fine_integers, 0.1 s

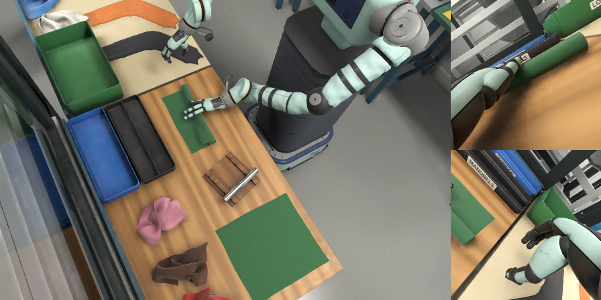R 574 -202 907, 0 -1 -100, 100 0 0, 46, tips 13 10 104, 17 69 105, 4 69 105. L 572 -29 771, 45 -28 -85, -89 -14 -43, 24, tips 47 -87 63, 22 -120 81, 3 -127 88. Base. Camera 900 562 1938, -27 -31 -91, -87 49 8
57422,-20190,90669,22199,22172,-103,4604,1290,1036,10444,1737,6915,10547,373,6884,10535,57193,-2938,77113,-21327,19870,-8216,2382,4683,-8711,6281,2241,-11994,8139,292,-12712,8800,0,0,0

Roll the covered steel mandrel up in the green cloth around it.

57470,-20171,90631,22202,22174,-112,4600,1305,999,10446,1742,6873,10547,371,6875,10530,57336,-2924,76820,-21452,19899,-8243,2340,4597,-8717,6285,2175,-11979,8144,187,-12574,8917,6,-3,-4
